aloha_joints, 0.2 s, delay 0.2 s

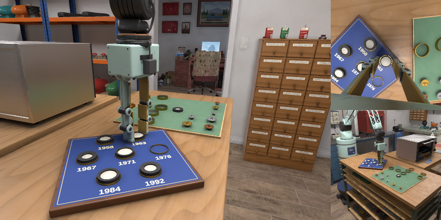R joints 0 48 105 1 26 -77, 803 1 906, 2 1 -100, 97 -24 1, 53. Torso joints 219. Base. Camera 291 -255 1155, 90 29 -31, 32 -95 2
[0.002, 0.846, 1.831, 0.016, 0.448, -1.347, 0.30, 0.219, 0.000, 0.000, 0.000]

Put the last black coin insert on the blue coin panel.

[0.001, 0.834, 1.829, 0.015, 0.462, -1.346, 0.30, 0.219, 0.000, 0.000, 0.000]
